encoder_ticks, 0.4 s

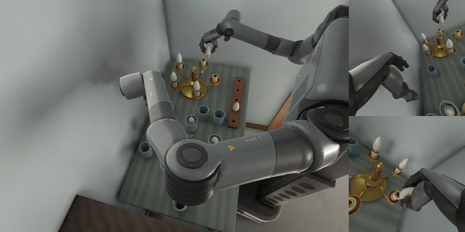R joints 2 31 0 105 32 -69 -1, 556 -368 220, 0 -1 -100, 99 16 -1, 26, tips 16 24 123, 25 68 125, 6 67 124, -13 42 57. L joints 88 68 -94 102 102 -34 -4, 630 136 364, 0 0 -100, -62 78 0, 76, tips 16 0 124, 28 -93 125, 6 -93 125, -13 -40 67. Torso joints 850. Base. Camera 253 499 1018, 30 -42 -86, -89 -46 -8
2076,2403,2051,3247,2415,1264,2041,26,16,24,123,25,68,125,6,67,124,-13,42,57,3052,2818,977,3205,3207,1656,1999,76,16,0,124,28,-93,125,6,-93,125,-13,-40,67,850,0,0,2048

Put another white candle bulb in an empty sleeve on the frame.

2123,2403,2029,3174,2433,1297,2006,12,18,38,120,25,60,123,6,60,122,-13,41,57,3051,2818,978,3204,3209,1655,1998,76,16,0,124,28,-92,125,6,-93,125,-13,-40,66,850,0,0,2048
